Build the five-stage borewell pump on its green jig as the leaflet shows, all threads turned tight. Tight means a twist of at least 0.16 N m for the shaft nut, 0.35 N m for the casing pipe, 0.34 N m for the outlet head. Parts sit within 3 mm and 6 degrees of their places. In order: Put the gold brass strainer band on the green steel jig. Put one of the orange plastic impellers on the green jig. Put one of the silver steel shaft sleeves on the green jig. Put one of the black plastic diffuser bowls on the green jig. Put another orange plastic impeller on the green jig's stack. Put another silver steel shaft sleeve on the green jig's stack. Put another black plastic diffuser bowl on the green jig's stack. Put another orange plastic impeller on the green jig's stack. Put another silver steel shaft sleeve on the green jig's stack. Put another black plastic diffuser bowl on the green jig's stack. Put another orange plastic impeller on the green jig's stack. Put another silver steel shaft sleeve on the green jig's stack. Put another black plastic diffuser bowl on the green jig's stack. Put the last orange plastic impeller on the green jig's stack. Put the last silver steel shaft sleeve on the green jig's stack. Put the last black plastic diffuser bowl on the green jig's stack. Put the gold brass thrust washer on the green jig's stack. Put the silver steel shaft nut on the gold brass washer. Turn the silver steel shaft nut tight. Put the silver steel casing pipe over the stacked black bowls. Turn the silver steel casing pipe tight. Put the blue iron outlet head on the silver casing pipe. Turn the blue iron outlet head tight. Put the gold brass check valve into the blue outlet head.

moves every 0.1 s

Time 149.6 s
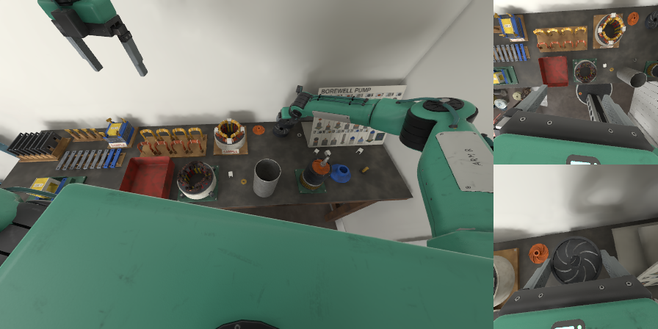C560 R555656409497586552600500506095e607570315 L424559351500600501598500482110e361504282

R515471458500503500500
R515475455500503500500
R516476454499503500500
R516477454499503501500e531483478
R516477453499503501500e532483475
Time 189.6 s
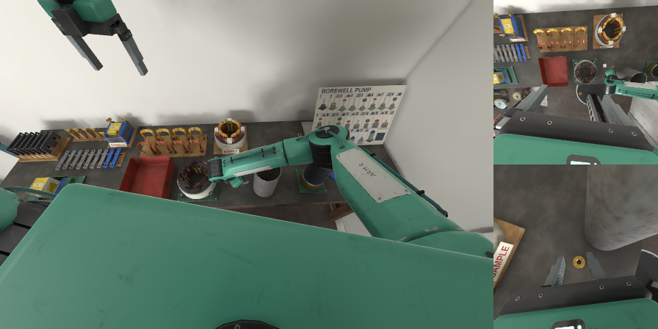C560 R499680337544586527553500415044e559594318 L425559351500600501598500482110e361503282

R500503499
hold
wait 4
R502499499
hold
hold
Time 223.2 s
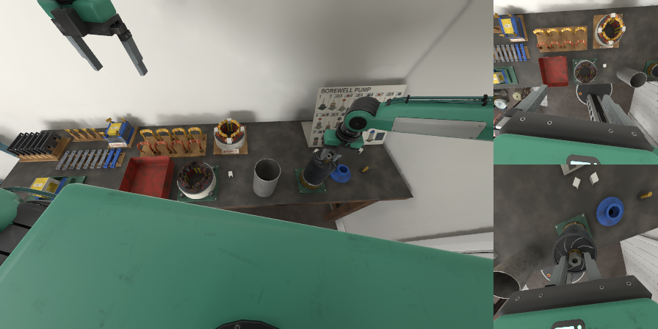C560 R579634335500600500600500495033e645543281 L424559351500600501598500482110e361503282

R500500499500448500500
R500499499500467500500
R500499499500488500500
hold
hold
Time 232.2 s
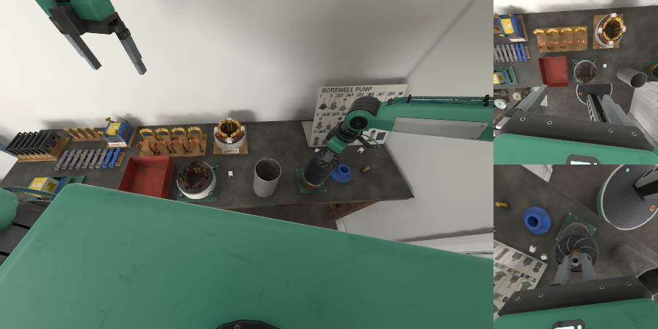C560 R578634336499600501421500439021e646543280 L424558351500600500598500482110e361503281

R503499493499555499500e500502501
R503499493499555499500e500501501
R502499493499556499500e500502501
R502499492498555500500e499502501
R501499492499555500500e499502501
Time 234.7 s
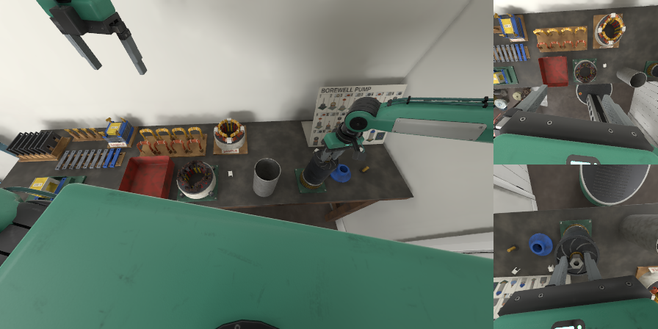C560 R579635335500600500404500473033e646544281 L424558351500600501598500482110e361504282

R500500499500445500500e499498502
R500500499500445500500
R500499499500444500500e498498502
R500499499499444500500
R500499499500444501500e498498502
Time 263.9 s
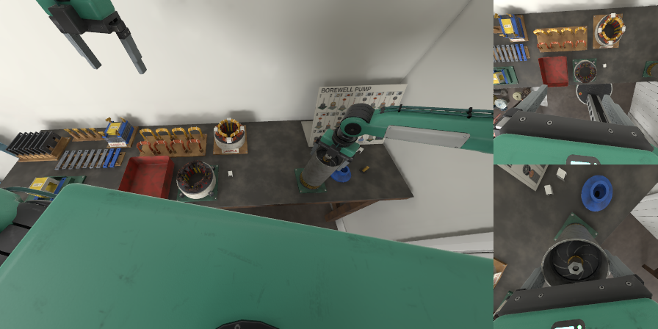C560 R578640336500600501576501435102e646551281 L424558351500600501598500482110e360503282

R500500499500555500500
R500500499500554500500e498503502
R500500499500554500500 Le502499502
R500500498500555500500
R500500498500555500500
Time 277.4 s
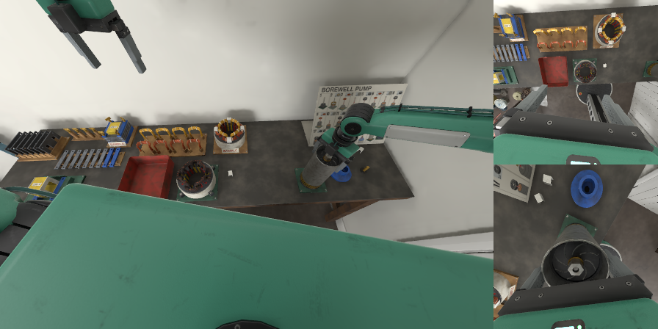C560 R579639336500600501552500414103e646551281 L424557351500600501598500482110e361503282

R500500499500550500500
R500500499500551500500
R500500499500551500500e499501502
R500500499500552500500
R500500499500551499500
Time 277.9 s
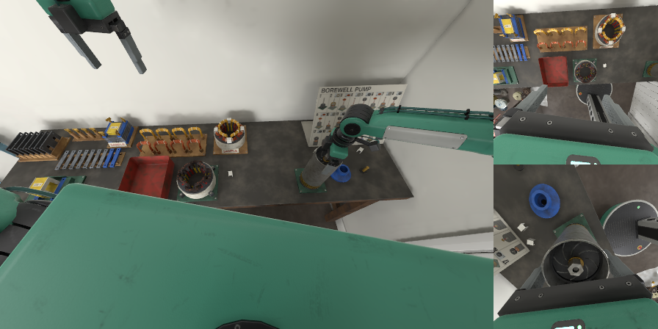C560 R579641336500600500462500408103e646553281 L424558351500600501598500482110e361503282

R500500499500552499500
R500500499501551500500e501504500
R500500499501552500500
R500500499501551499500e500502501
R500500499501551499500
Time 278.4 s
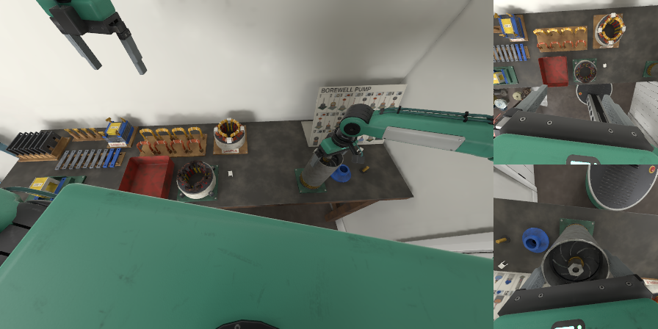C560 R579640336500600500403500477103e647555280 L424558351500600501598500482110e361503282

R500500499501551499500
R500499499501542499500e499501502
R500499499500531499500
R500499499500524499500
R500499499500522499500
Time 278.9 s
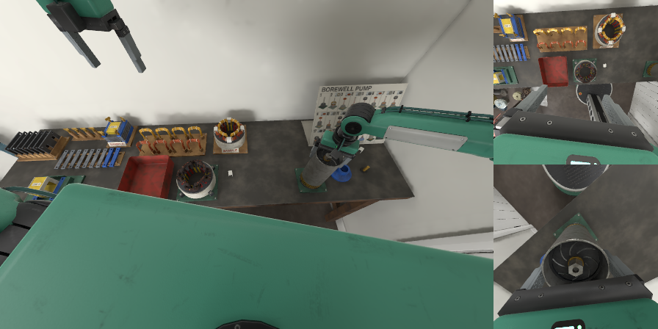C560 R579640336499600500411499546103e647555280 L424557351500600501598500482110e361503282

R500499498500521499500
R500499498500522499500
R500499499500522499500
R500500499500522499500e497500504
R500500499500521499500
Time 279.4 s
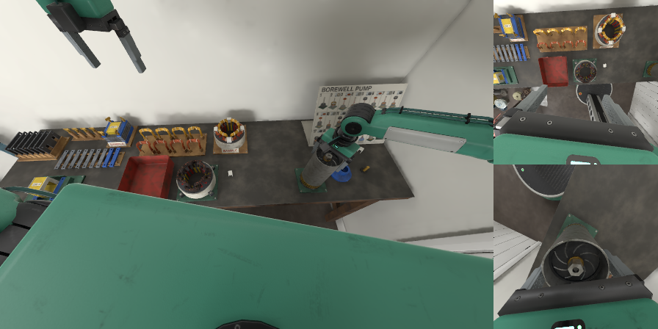C560 R579640336499600500433499574103e648556279 L424557351500600501598500482110e361502282

R500499499500521499500
R500499499500522499500
R500499499500522499500
R500499499500522499500
R500499499500522499500e497500504
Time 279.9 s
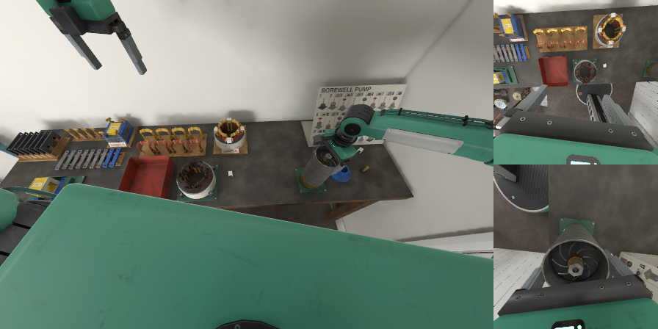C560 R579641336499600501470499595103e648559279 L424558351500600501598500482110e361503282

R500499499500523499500
R500499499500523499500
R500499499500519499500
R500499499500492500500
hold
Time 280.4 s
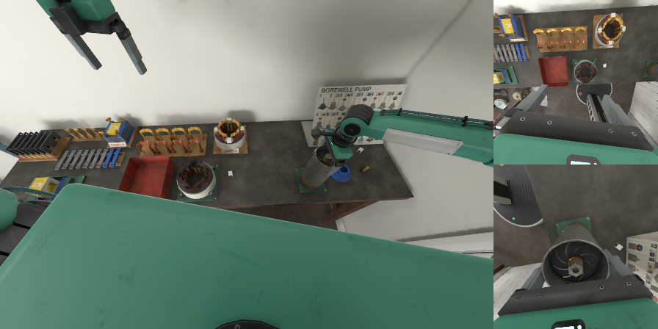C560 R579641336500600501493499600103e648559279 L424558351500600501598500482110e361503282

hold
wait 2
R500499499500503500500
R500499499499508500500
R500499499499509500500
hold
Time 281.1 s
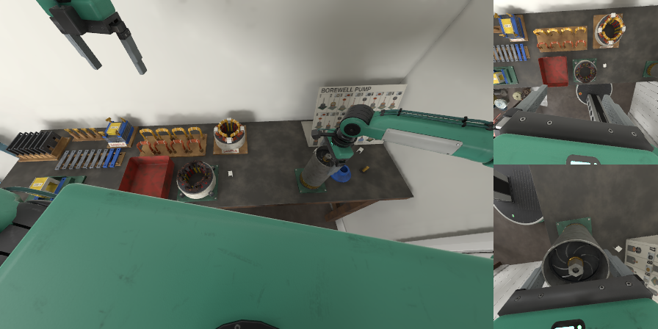C560 R579641336500600501493499600103e648559279 L424558351500600501598500482110e361503282

hold
R500499499499502499510
R500497499
R500485499e498491503
R500472499499499500500e500484501
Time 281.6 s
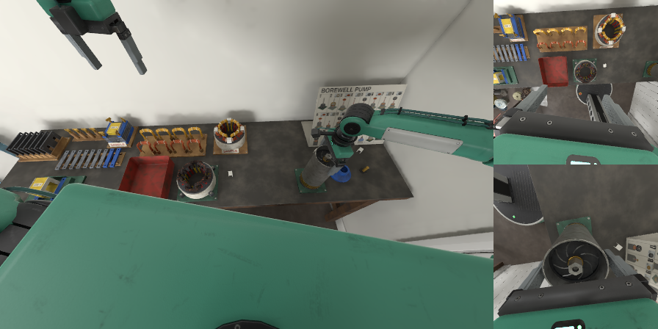C560 R579639336500600500495500600110e648558279 L424559351500600501598500482110e361503282

R502465500499485500500
R505467500499469500500
R511469502500461501500
R517475503499460501500
R523481505499460500500e507491488
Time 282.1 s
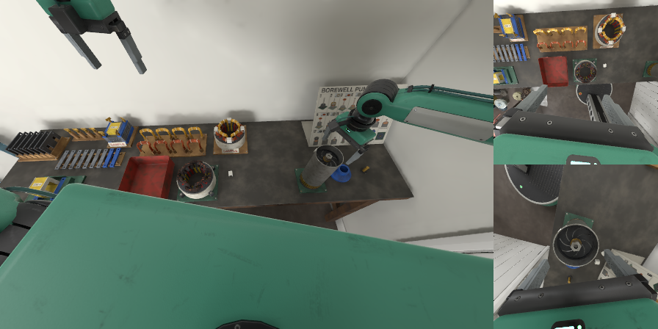C560 R583622337500600499446501584110e650551275 L424558351500600501598500482110e361503282

R527488507500460500464e505493490
R530495507500460501500
R531501507500459501500
R531505506500459500500
R531506507500460500500
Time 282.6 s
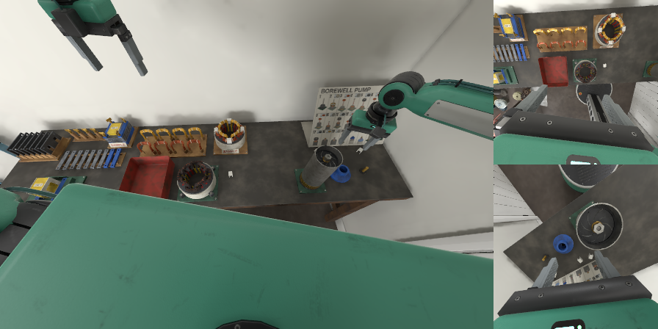C560 R598621341500600499403500526074e654551268 L424559351500600501598500482110e361503282

R530509507500459500500e503501493
R528512507500459500500
R525515506500460500500
R523520505500459500500
R518524503500459500500
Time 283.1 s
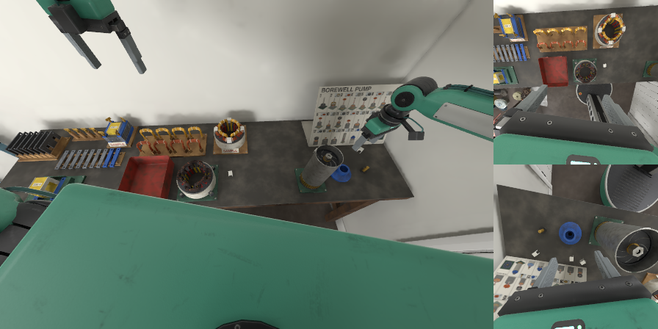C560 R612627345500600499411500454074e655553265 L424558351500600501598500482110e361503282

R514528502500459500500e498508505
R508529501500460501500
R504530500500460501500
R501531499500459500500
R500531499500459500500e495510510
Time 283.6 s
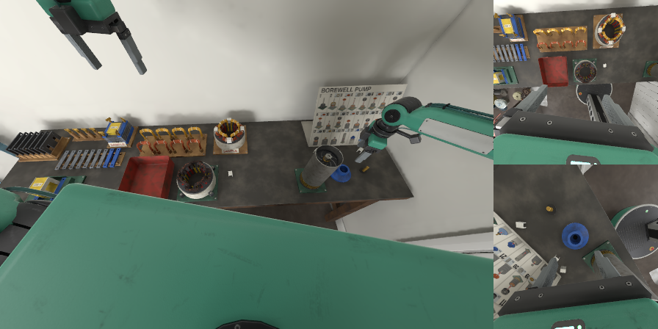C560 R617644346500600499465499406074e654559267 L424558351500600501598500482110e361503282

R500532498500459500500e495511509
R500531498500460501500e495511509
R500529499500462501500e495512508
R500526499501466501500e495511508
R500523499501473500500
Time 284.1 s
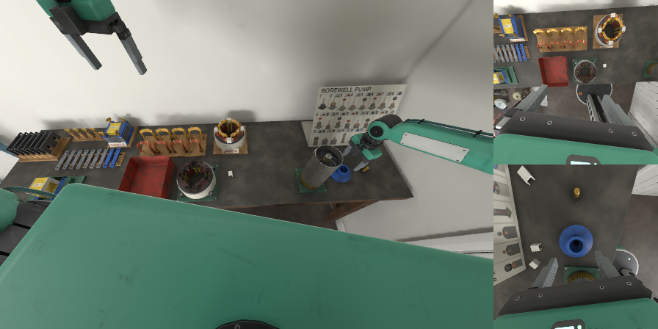C560 R617661346500600499535499406074e652564270 L424558351500600501598500482110e361503282

R500520498500481500500
R500514499500490500500
R500509499
R500504499
R499502499
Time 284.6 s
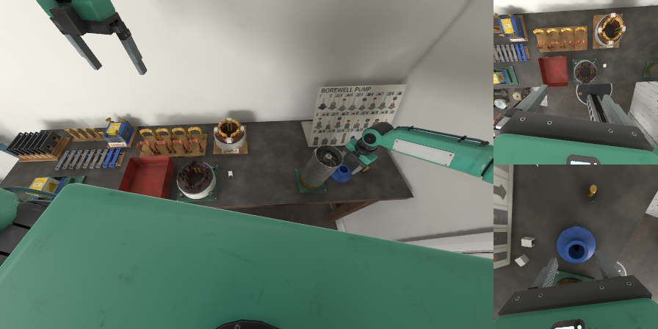C560 R617668346500600499551499414074e651567272 L424558351500600501598500482110e361503282

hold
hold
hold
R501509499501500500500
R502520498
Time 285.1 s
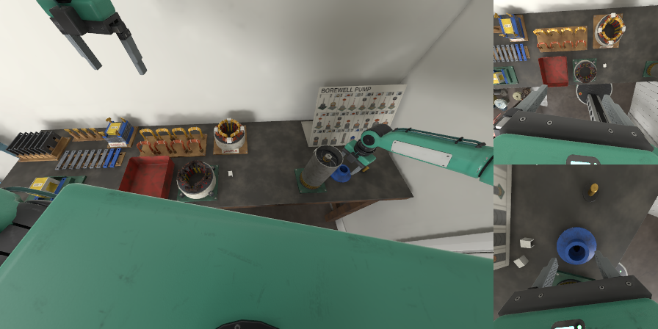C560 R617671346500600500550500414074e651568272 L424558351500600501598500482110e361503282

R501524498
R501520499
R501515499
R500509499
R499503499
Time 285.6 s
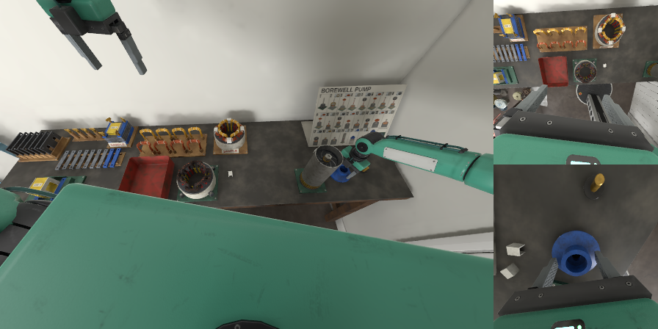C560 R617680346500600500550500414074e649573274 L424558351500600501598500482110e361503282

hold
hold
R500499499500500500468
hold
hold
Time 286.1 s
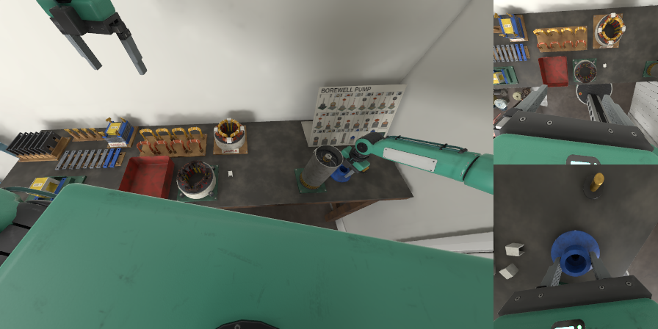C560 R617680346500600500550500414054e649573274 L424558351500600501598500482110e361503282

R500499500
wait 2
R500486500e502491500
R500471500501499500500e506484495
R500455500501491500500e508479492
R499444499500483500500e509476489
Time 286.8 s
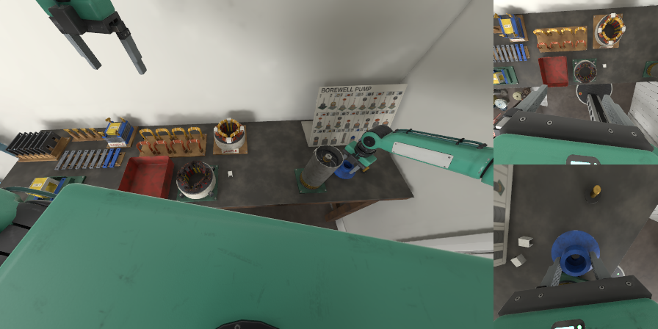C560 R617667345500600500558500418054e650568271 L424558351500600500598500482110e360503282

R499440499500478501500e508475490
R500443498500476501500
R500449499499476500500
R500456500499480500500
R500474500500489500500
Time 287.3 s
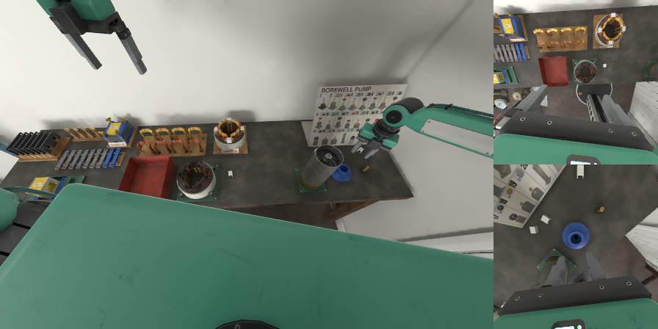C560 R617642346500600500583500444042e655557265 L424558351500600501598500482110e361503282

R500491499500496500500
hold
hold
R500510499500500500532
R500522500
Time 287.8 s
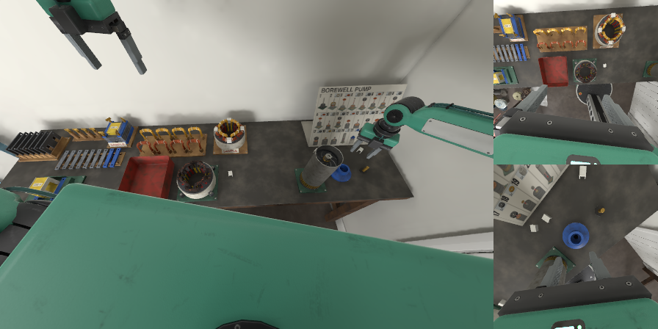C560 R617641346500600500585500448054e655557265 L424558351500600501598500482110e361503282

R500534500
R500540500
R501539500
R501534500e493513512
R500528499
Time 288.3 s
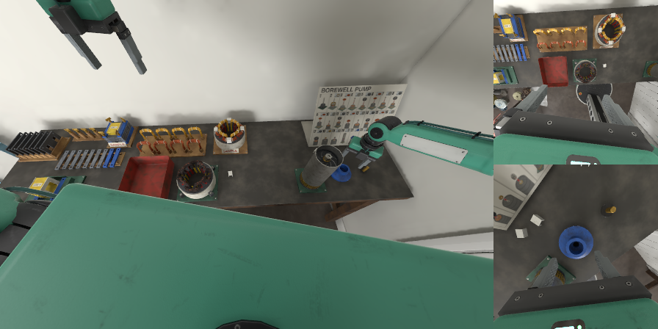C560 R618662346500600500585500448074e652564270 L424558351500600501598500482110e361503282

R500521499
R500513499
R500507499
R499503499
hold
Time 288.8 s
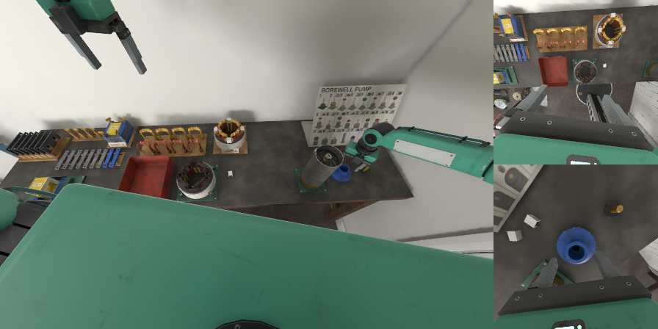C560 R618668346500600500585500448074e651567272 L424558351500600501598500482110e361503282

R500500499
hold
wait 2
R500509499
R501519499
R501523499
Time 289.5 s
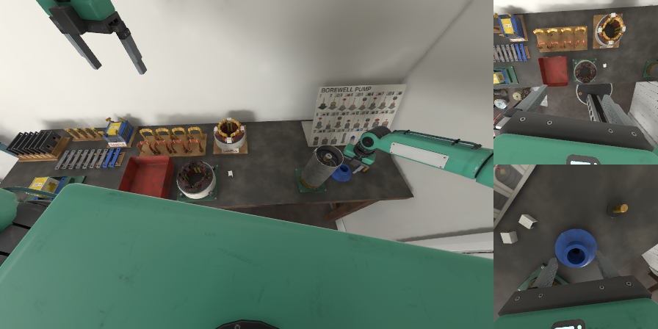C560 R618673346500600500585500448074e650570273 L424558351500600501598500482110e361503282

R500520500500500500500
R500514499
R499508499
R500503499
hold
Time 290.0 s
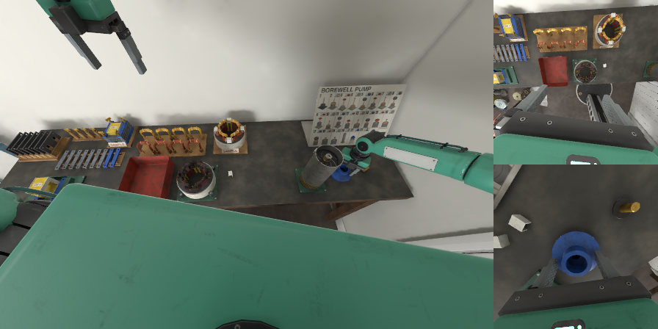C560 R618679346500600500585500448074e648573274 L424558351500600501598500482110e361503282

hold
R500499499500500500468
hold
hold
hold
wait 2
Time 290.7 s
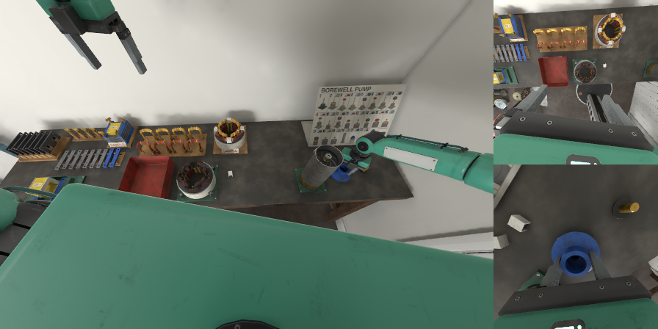C560 R618679346500600500585500448054e648573274 L424558351500600501598500482110e361503282

R499485499e502491500
R499470500500499500500e505485496
R500455501500494500500e508480491
R500444499500489500500e509475490
R500441499500486500500e508476490
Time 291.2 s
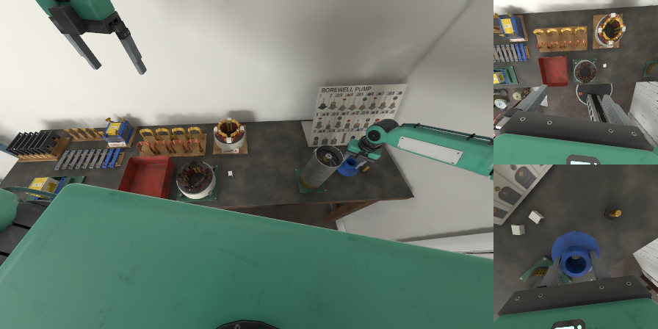C560 R618661346500600500590500457054e651565271 L424558351500600501598500482110e360503282

R500441500500485500500e507477490
R499443500500485501500e506479490
R499443500500485501500e505481491
R498443500501485500500e503480493 Le502498502
R497443499501484500500e502482495
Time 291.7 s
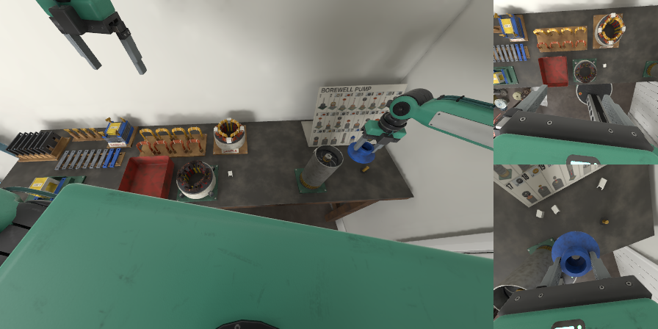C560 R617632346500600500599500484054e655554264 L424558351500600501598500482110e360503282

R487445496500484500500e501484497
R477451494500485500500e498485503
R464463490500485500500e495486509
R455476488500485500500e493490514
R450485486500485500500e492494517
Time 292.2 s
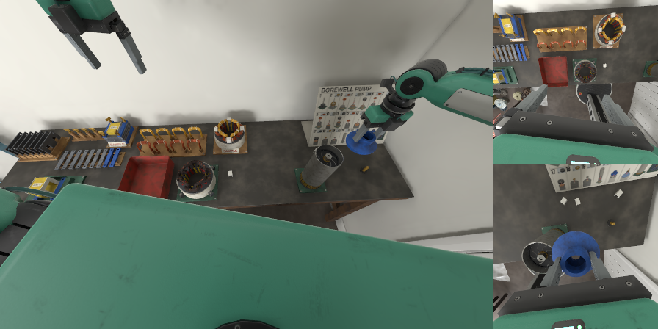C560 R601614342500600500599500512054e654547265 L424558351500600501598500482110e361503282

R448491485500485500500e489495522
R451498485500486501500e489497521
R457503488500487501500e489499521
R469510491500490500500
R480514494500494500500
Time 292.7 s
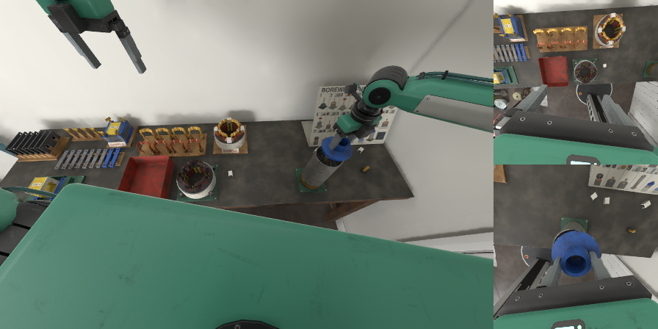C560 R581615337500600500595500533054e650546275 L424558351500600501598500482110e361503282

R491513495500497501500
R498507497
R500502498
R500499499
hold
hold
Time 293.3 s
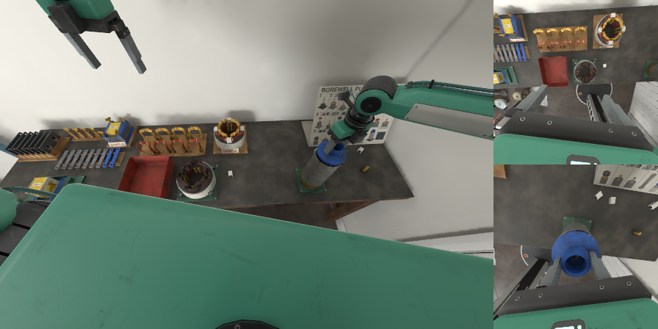C560 R578621336499600500594501535054e649548277 L424558351500600501598500482110e361503282

hold
R500499499
R501501499
R500502499
R500502499
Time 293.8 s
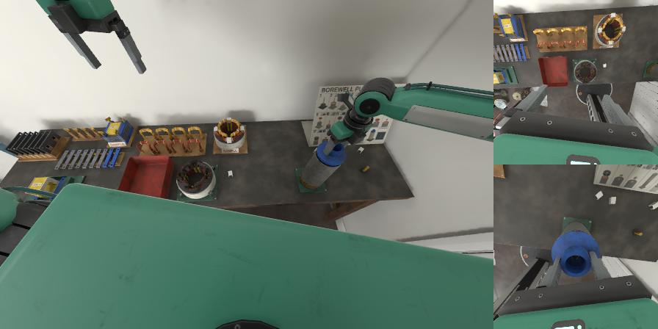C560 R578622336499600500594501535054e649549277 L424558351500600501598500482110e361503282

R500503499
R500503498
R500503498
R500502499
hold
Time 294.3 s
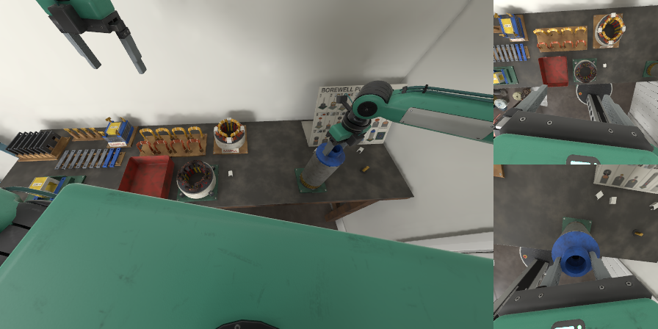C560 R579624336500600500594500535054e649550278 L424558351500600501598500482110e361503282

R500497499500500500500
hold
hold
hold
hold
hold
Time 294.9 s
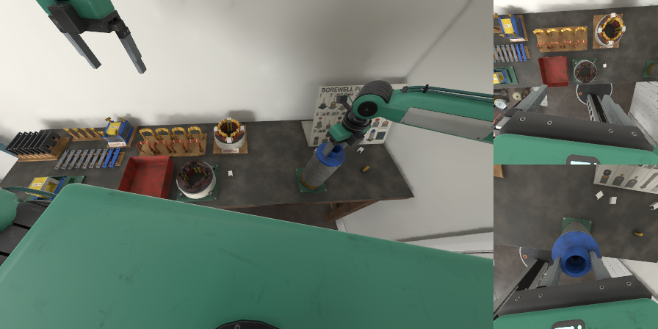C560 R578624336500600500594500535054e649550277 L424558351500600501598500482110e361503282

R500497499500522500500
R500497499500545500500
R500497499500554499500e499500502
R500497499500554499500
R500497499500555499500e499499502
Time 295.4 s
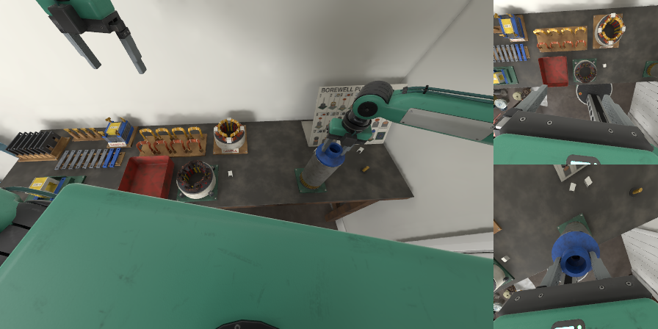C560 R578624336499600500594501465054e649551277 L424558351500600501598500482110e361503282

R499497499500556499500
R499497499500555499500e499499502
R499497499500555499500
R499497499499554499500e498500503
R499497499499555499500
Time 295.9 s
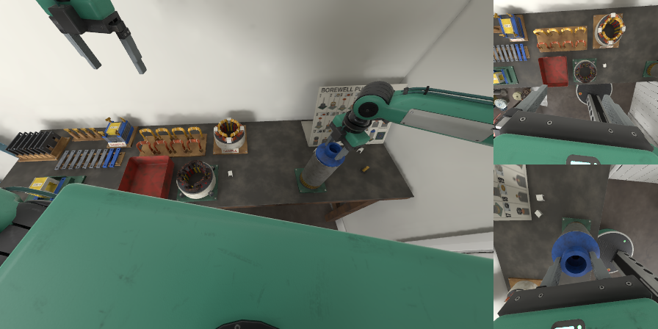C560 R579624336499600500520501402054e649551277 L424558351500600501598500482110e361503282

R499497499499555499500e496499505
R499497500499554499500
R499497500499555499500
R499497500499555499500e499500503
R499498500500555500500
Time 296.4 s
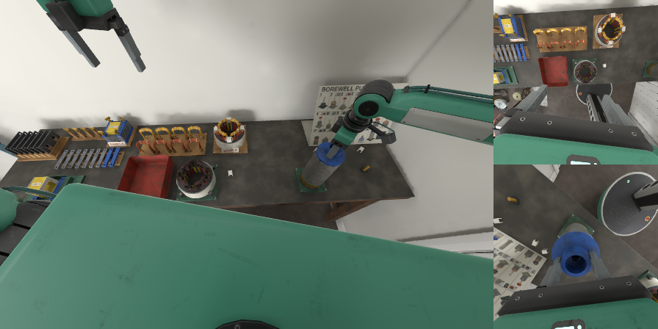C560 R579623336500600500435500424054e649551277 L424557351500600501598500482110e361502282

R499498500500554500500e499499502
R499498501500554500500
R499498501500555500500
R499498501501556499500
R500498501501555499500e498498502
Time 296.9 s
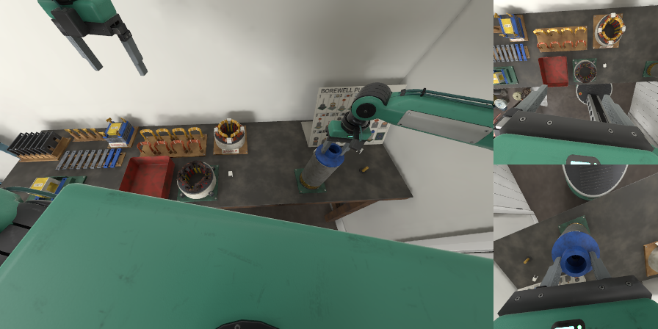C560 R578625336499600499403499523054e649554277 L424559351500600501598500482110e361503283

R500498500501555499500
R500498500500555499500
R500498500500555498500e499501503
R500498500500555498500e497497504
R500498500500556498500
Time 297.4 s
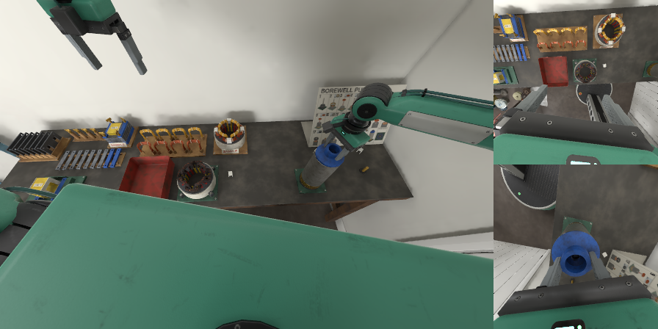C560 R578624336499600500468499595053e649553277 L424558351500600501598500482110e361503282

R499500500499551499511
R499500500499532499500
R500500499499513499500
hold
R500499498500496500500
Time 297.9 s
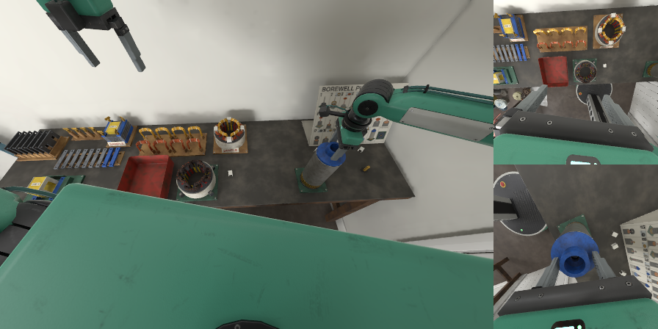C560 R579623336500600500517500598064e649552277 L424557351500600501598500482110e361502282

R500499498500477500500e500497501
R501499498500457500500
R501500499500446500500
R500500499499445501500e499500502
R500499499499445501500 Le502499502
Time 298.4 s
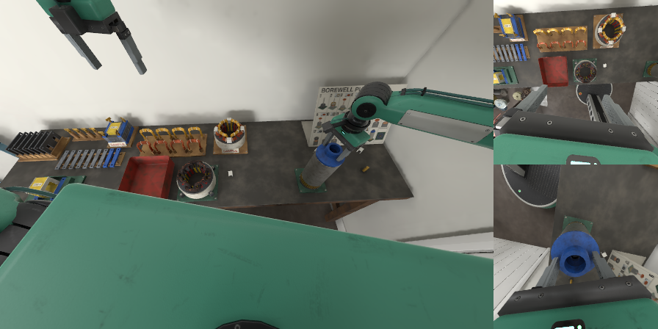C560 R579625336500600500448500585064e649553277 L424558351500600501598500482110e361503282

R500499499500445501500e498498502
R500500498500446500500
R500498499500445500500e498496503
R500499498500445501500
R500499499500445501500
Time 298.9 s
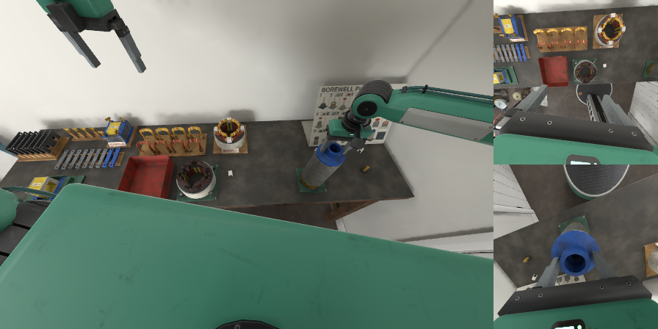C560 R578624336500600500401500512064e649551277 L424557351500600501598500482110e361502282

R500500499500444500500e499499502
R500499499500445500500
R500499499500445500500
R501500499500445501500e499499501
R501499499500445501500
